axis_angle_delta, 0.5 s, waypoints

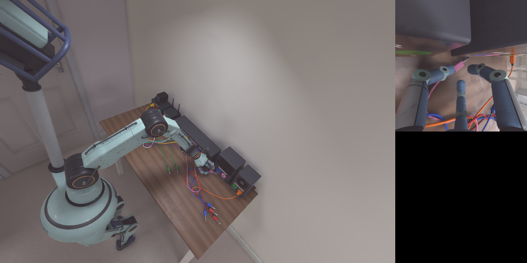R 612 -261 839, 41 -57 -71, -51 -79 34, 29, tips 0 -22 146, 19 11 147, -20 12 147. Base. Camera -31 -554 1889, 56 41 -72, 72 -67 18

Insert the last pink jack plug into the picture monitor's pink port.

position: 1.0 -1.1 -2.0; rotation: 0.40 -0.58 0.71 0.7; gripper: 2.9; index: 0.0 0.0 0.0; middle: 0.0 0.0 0.0
base: 0.0 0.0 0.0
